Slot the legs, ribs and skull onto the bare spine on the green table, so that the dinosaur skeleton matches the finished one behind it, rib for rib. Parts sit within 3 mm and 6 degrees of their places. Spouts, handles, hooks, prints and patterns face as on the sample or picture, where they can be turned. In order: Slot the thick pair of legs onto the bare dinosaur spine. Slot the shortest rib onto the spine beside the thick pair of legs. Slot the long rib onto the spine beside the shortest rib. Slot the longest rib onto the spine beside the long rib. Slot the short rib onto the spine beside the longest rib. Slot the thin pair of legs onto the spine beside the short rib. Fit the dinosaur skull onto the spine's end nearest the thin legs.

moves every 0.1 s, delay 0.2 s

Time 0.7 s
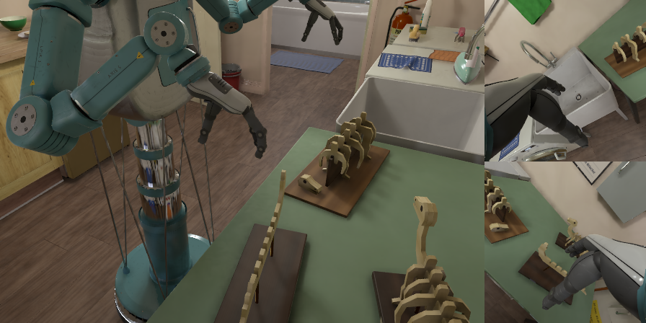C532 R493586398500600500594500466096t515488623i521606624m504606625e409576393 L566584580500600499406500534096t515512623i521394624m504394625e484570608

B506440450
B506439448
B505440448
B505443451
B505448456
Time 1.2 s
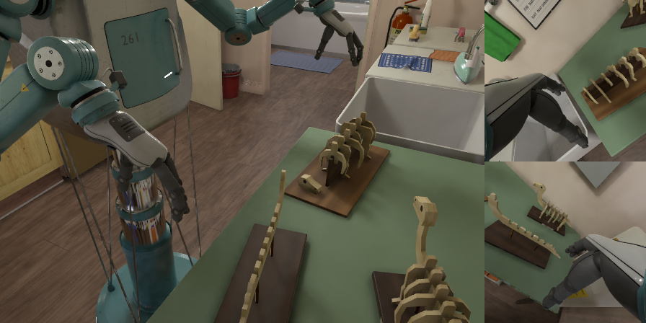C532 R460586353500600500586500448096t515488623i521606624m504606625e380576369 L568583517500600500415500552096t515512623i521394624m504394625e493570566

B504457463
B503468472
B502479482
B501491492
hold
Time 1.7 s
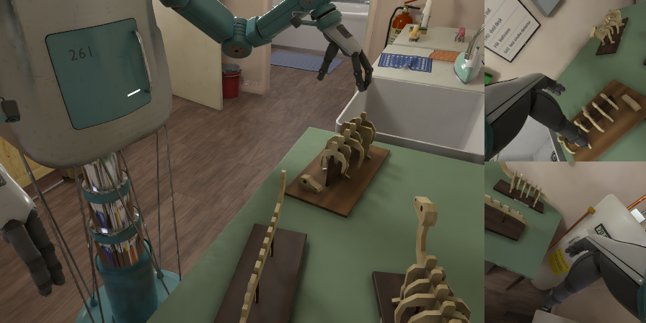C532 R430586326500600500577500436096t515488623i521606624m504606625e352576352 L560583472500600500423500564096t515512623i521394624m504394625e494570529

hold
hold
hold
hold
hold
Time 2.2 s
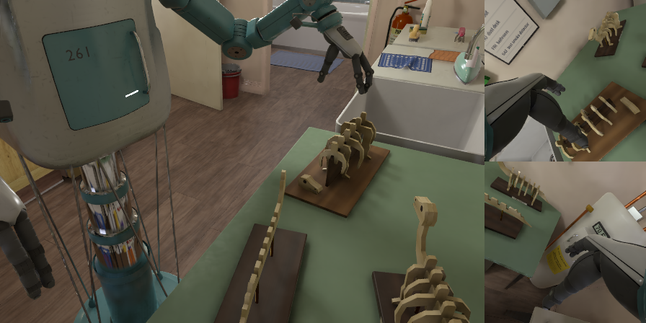C532 R430586326500600500577500436096t515488623i521606624m504606625e349576351 L561584471500600500423500564096t515512623i521394624m504394625e494570526

hold
hold
Li498500500m500512501
Li496500500m500543488
Li495500500m501559464
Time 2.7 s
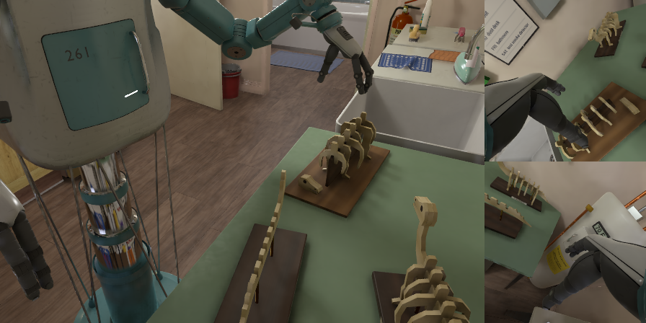C532 R429586326500600500577500436096t515488623i521606624m504606625e349576351 L560583471500600500423500564096t515512623i521394624m504394625e494570526

Lm502545454
Li498500500m502521464
Lm501505484
Lm500502493
Lm500501495
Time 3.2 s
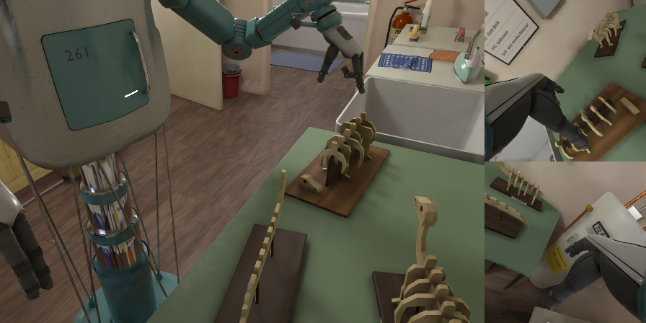C532 R429586326500600500577500436096t515488623i521606624m504606625e349576351 L560583471500600500423500564072t515512623i516396624m506454582e494570526

L502501502t500495501i499505501
L507504506500499500500t500490501i499511501
L512508511500497500500t500488501i500511501
L518511516500496500500t500487500i500512500
L524516521500496500500t500488500i500513500
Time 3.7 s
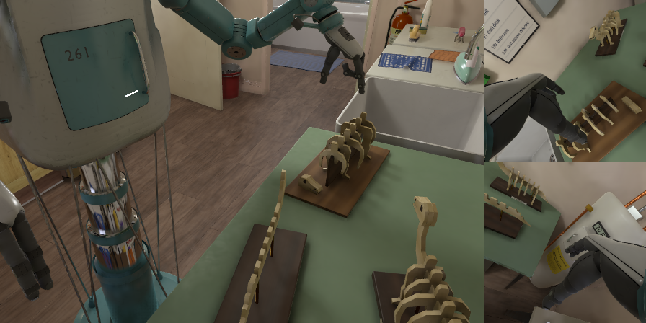C532 R429586326500600500577500436096t515488623i521606624m504606625e349576351 L562585473500600500423500564060t515505624i515403625m506457574e494570526

L530522526500495500500t500487500i500513500
L531528527500495499500t500486500i500513500
L529533525500496499500t500488500i500512500
L523535521t500490500i500511500
L516533514501499500500t500491500i500505500
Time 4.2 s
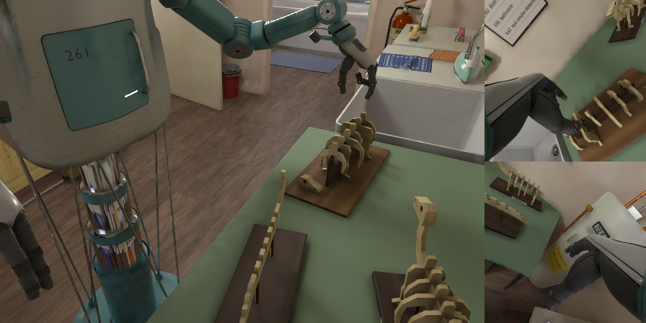C532 R429586326500600500577500436096t515488623i521606624m504606625e349576351 L576596485500600499418500557032t515486624i515422625m506457574e495569527

L509527508501499499500t500501500
L504519503t501494499i501509499m500500499
L501511501t499500500i500501500m500499500
L500505500500500500500t500495499i500504499
Lt501483496i502515496m500500498
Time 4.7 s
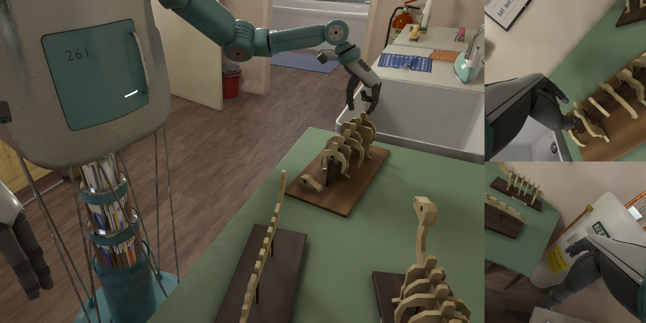C532 R429586326500600500577500436096t515488623i521606624m504606625e349576351 L582609491500600500417500555020t515479624i515430625m506457574e495571524

Lt500499500i500501500m500500501
Lt501492498i501508498m500500499
L500502500t499508502i498490502m500500502
L501507500m500500501
L501512500
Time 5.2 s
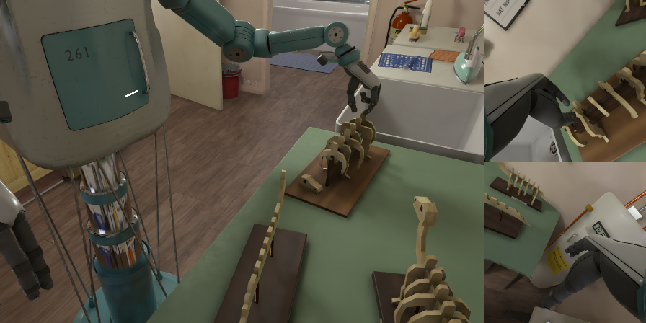C532 R429586326500600500577500436096t515488623i521606624m504606625e349576351 L582611491500600500417500555006t516469623i517440623m506456573e495571524

L500515500500499500500
L500515500t500495500i500504500
L500511500i500504500
L500507500i500504500
Lt500496500i500504500
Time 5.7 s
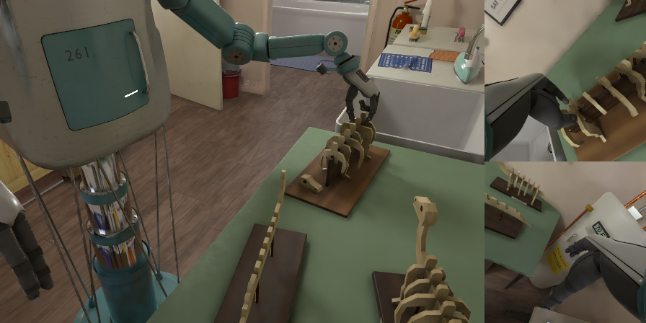C532 R429586326500600500577500436096t515488623i521606624m504606625e349576351 L583617491500600500416500555013t515473624i515433625m506456574e494572522

Lt500497500i500504500
Lt500497500i500504500
Lt500497500i500504500
Lt500499500i500501500
Lt501495498i501505498m500500499
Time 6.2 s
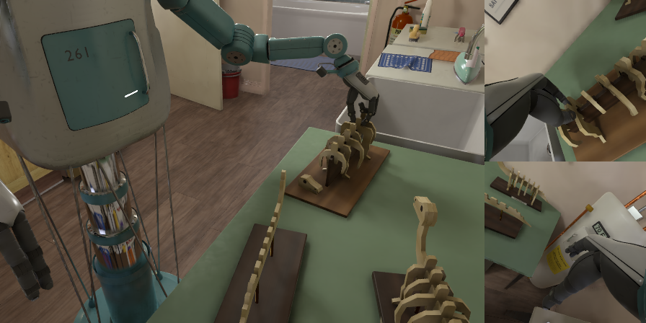C532 R429586326500600500577500436096t515488623i521606624m504606625e349576351 L583618491500600500416500555005t515468624i515439626m506456574e494573522

Lt501490497i502510497m500500497
Lt501488496i502512496
L500497500m500500497
L500490500t501488496m500500497
L500480500i502511496m500500497
L500469500m500500497
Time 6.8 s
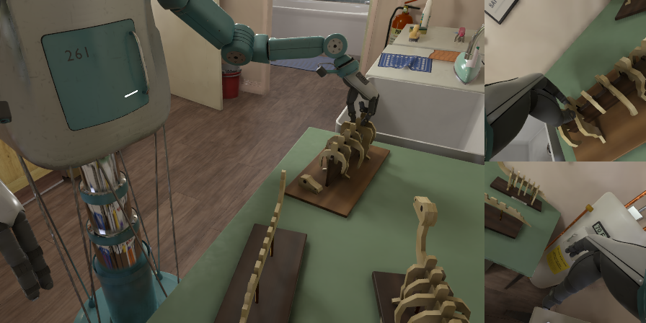C532 R429586326500600500577500436096t515488623i521606624m504606625e349576351 L582618491500600500416500555003t515466624i516440625m506456572e494573522

L499460499
L497452495500499500500m500500497
L494449489
L489451481500498500500
L484458472500498501500m500500497
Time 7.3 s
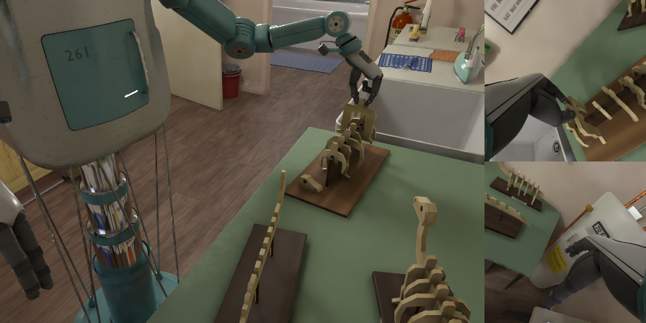C532 R429586326500600500577500436096t515488623i521606624m504606625e349576351 L582601490500600500416500554003t515466624i516440625m506456568e496568525

L480467463500498501500e508499488
L478477457500498500500
L477487452499498500500m500499498
L477494450499498500500
L478496449500497500500
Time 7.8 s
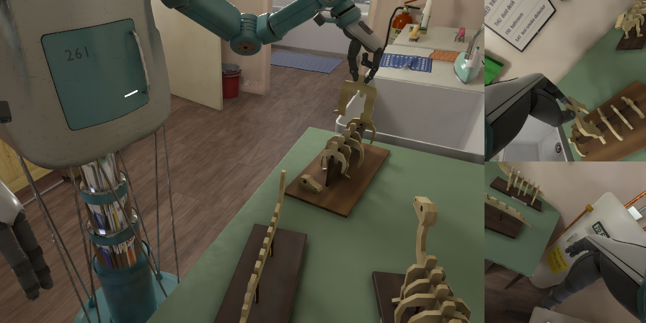C532 R429586326500600500577500436096t515488623i521606624m504606625e349575351 L575581476500600500414500551003t515466624i516440625m506456564e501566522

L479497449500497501500
L479497449500498501500
L480498448499498500500
L481498448499497500500
L481497448500497500500
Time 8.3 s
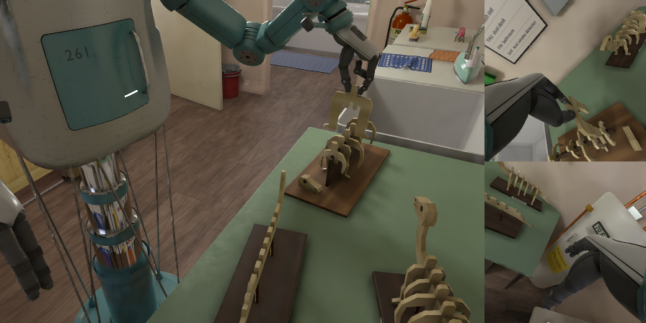C532 R429586326500600500577500436096t515488623i521606624m504606625e349575351 L563578449500600500412500547003t515466624i516440625m506455562e505569507

L482497448500497500500
L482497448500497500500
L481498448499497500500
L480497448499498500500
L479497449500498500500
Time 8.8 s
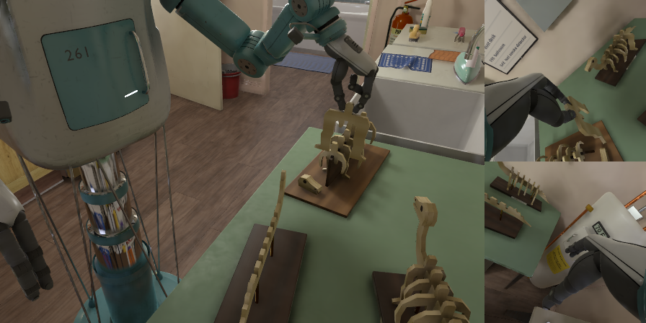C532 R429586326500600500577500436096t515488623i521606624m504606625e349575351 L552577419500600500409500542003t515466624i516440625m506455562e506569484

L478497450500497500500
L476498450500497500500e495485463
L474497451500497500500e500478469
L472497453499497499500e502473471
L469498455499498500500e498473471
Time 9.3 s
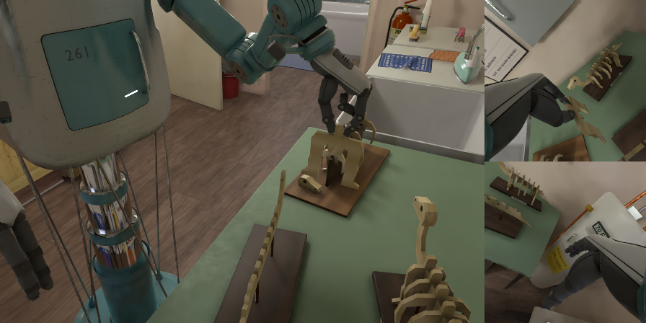C532 R429586326500600500577500436096t515488623i521606624m504606625e349576351 L541575391499600500407499537003t515466624i516440625m506455562e503564461

L467499457499498500500t502489497e489479467
L464502459499498500500e481485465
L461508461499498500500e479487468
L462516465500498500500e481485473
L464526471500498500500e483487478
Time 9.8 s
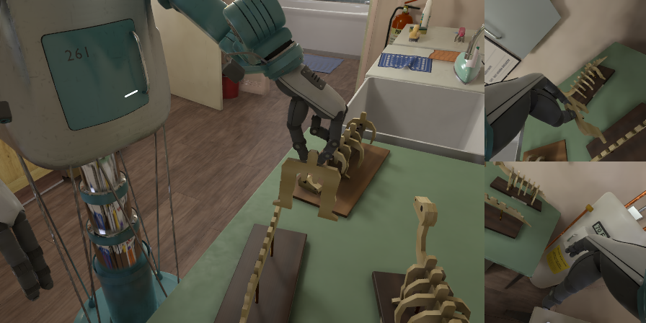C532 R429586326500600500577500436096t515488623i521606624m504606625e349576351 L524575367500600500405500533004t516466624i516440625m506455562e499552444

L469535478499498500500e486492484
L477543484e488498489
L486545490499499501500e490501492
L493541496500499501500e492502495
L498533499500499500500e494501497
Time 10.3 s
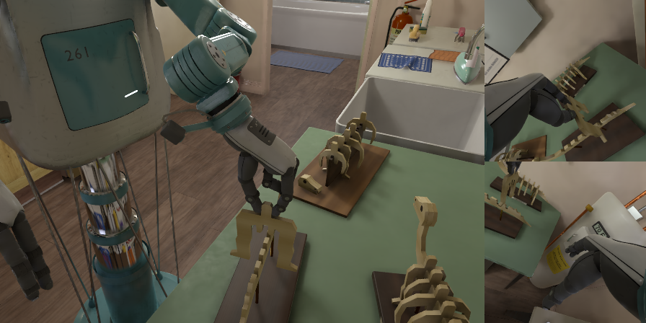C532 R429586326500600500577500436096t515488623i521606624m504606625e349576351 L508588354501600500404501529004t516466624i516440625m506455562e490547434

L500522500e496501498
L500512500e499501499
L500505500
hold
hold
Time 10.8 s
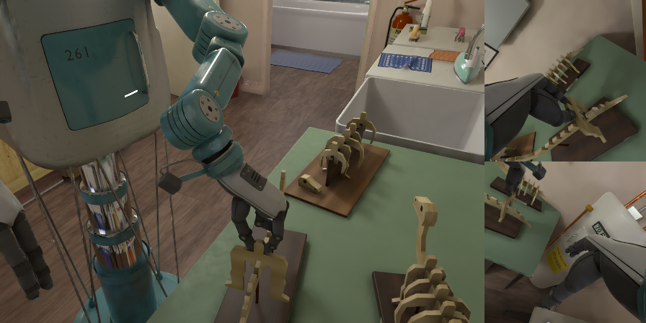C532 R429586326500600500577500436096t515488623i521606624m504606625e349576351 L505606352500600500404500528004t516466624i516440625m506455562e487548432

hold
L497502502500500499500
L495505502500500498500
L496508501500500498500
L499510500
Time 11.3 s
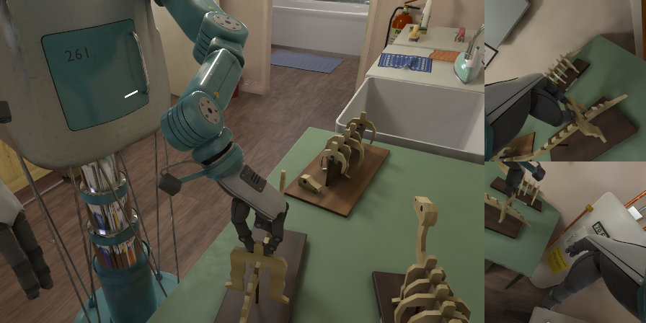C532 R429586326500600500577500436096t515488623i521606624m504606625e349576351 L505606352501600500404501528004t516466624i516440625m506455562e487548432

L500511500
L499512501
L499511501
L500512500
L501512500
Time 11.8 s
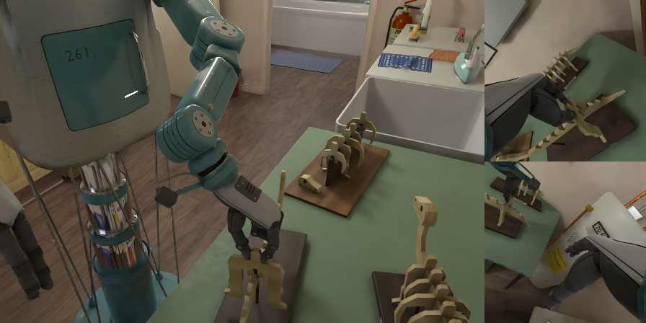C532 R429586326500600500577500436096t515488623i521606624m504606625e349576351 L504611352502600500404502528004t516466624i516440625m506455562e485550432

L500511501
L500510501
L500508500
L500505500
hold
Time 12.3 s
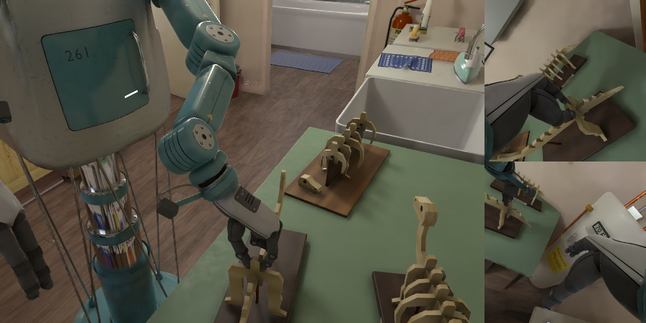C532 R429586326500600500577500436096t515488623i521606624m504606625e349576351 L504616352503600499404503528004t516466624i516440625m506455562e483552432

hold
L500501501t501494498i501506498
L500499501t499500500i500501500
L500498500t500501500i500499500
L500498500t500502500i500499500
L500492500t500502500i500498500
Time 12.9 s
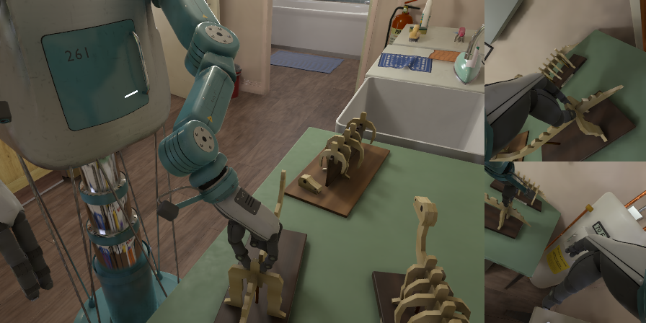C532 R429586326500600500577500436096t515488623i521606624m504606625e349576351 L504617352503600499404503528004t516466624i516440625m506455562e483553432

L501484501t500503500i500498500
L504476506t500506500i500494500m500501504
L508472514t499506500i499495500m500502507
L516474528i499496500m500501508e538493526
L523480539501501501500i499498500m500501507e543495537
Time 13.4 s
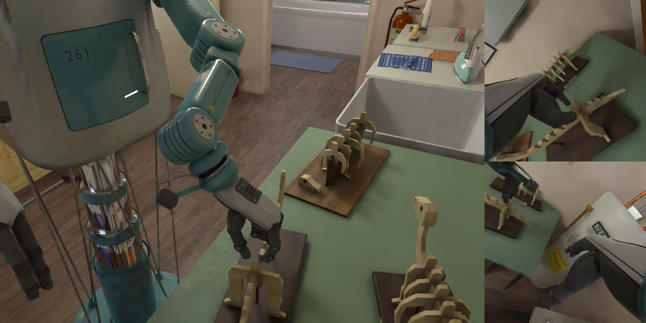C532 R429586326500600500577500436096t515488623i521606624m504606625e349576351 L504610353503600499404503528010t516471624i516436625m506455563e487551433

L526487546501502501500m500500502e542498544
L527492548m500500502e537499548
L528497549500502500500m500500502
L528499548501502501500
L528499548501502501500m500500502
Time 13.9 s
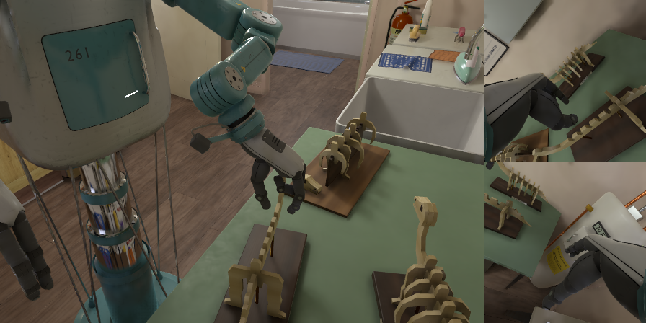C532 R429586326500600500577500436096t515488623i521606624m504606625e349576351 L515601373502600499405502530016t515475624i515431625m507457571e507549453

L528499548501502501500
L527499548500502500500e515492552
L527499548500502500500e512489552
L528499548501502501500e508489552
L528499548501503501500e503489551
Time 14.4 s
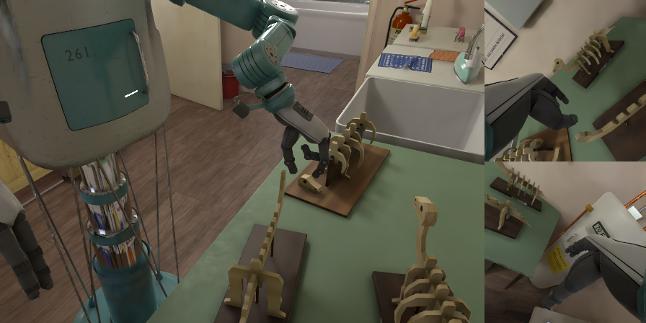C532 R429586326500600500577500436096t515488623i521606624m504606625e349576351 L530600399502600499406502534016t515475624i515431625m507457574e518548480

L527499548e499488551
L527499548500502500500e496486549
L527499548500503500500
L528498548500503501500
L528498548500502501500
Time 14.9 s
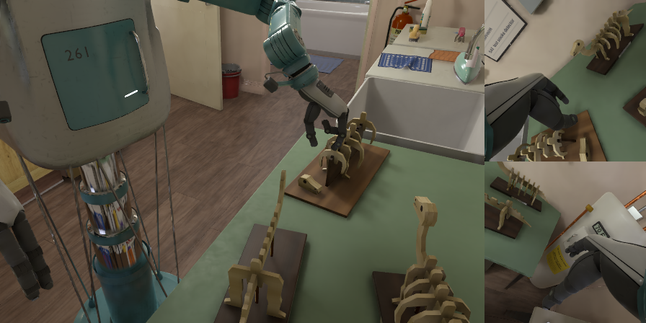C532 R429586326500600500577500436096t515488623i521606624m504606625e349575351 L544599425501600500407501538016t515475624i515431625m507457574e519541508

L528499548500502500500
L527499547500502500500
L527499548501502500500
L528500548501502500500
L528502548
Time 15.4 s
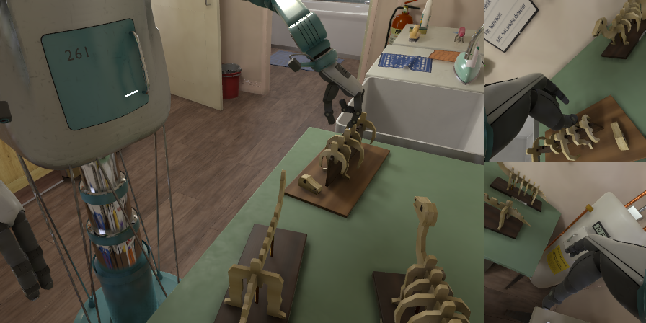C532 R429586326500600500577500436096t515488623i521606624m504606625e349576351 L559598450500600500409500542016t515475624i515431625m507457574e513533529

L526508546500501501500
L524514543500502501500
L519520534
L513524523
L506521511
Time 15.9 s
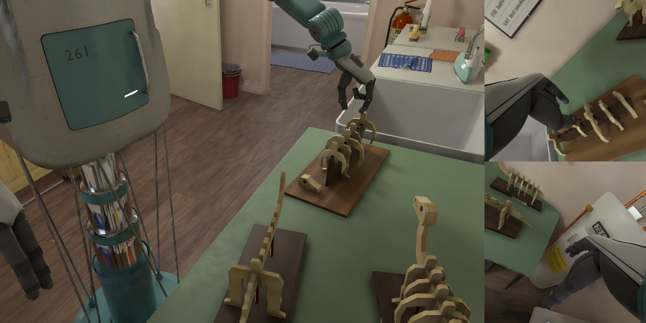C532 R429586326500600500577500436096t515488623i521606624m504606625e349576351 L573601475499600500411499545016t515475624i515431625m507457574e507529539

L502515503
L500508500
hold
hold
hold
